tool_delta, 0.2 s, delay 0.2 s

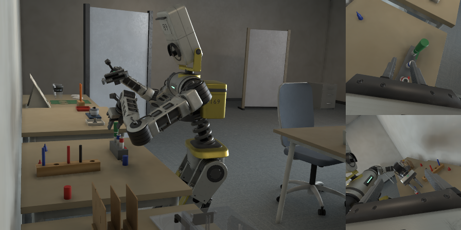R -292 183 1977, 11 7 -99, -94 32 -8, 110. L -268 398 1812, -37 77 53, 82 0 57, 37. Base. Camera 547, 1 18 98, 100 -4 0

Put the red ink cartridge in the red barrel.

R500500500500500500500 L471412468513500484493 B500500500
